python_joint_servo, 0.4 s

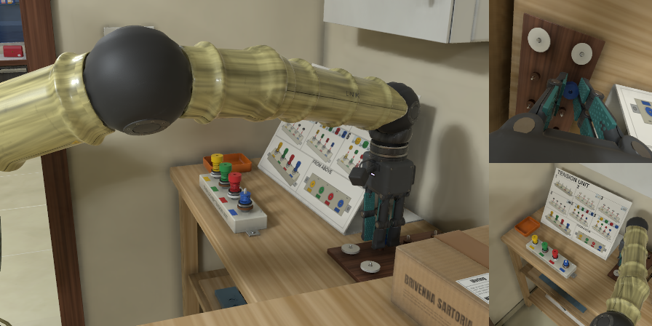R joints 112 10 59 67 -59 -76 24, 903 35 1, 0 0 -100, -38 93 0, 23. Torso joints 489. Camera 700 -866 443, -5 94 -33, 100 5 0
arm.servo_j([1.955, 0.178, 1.022, 1.167, -1.023, -1.322, 0.426])
arm.gripper.move(0.023)
torso.move(0.489)

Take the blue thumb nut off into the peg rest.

arm.servo_j([1.954, 0.178, 1.019, 1.167, -1.021, -1.319, 0.424])
arm.gripper.move(0.000)
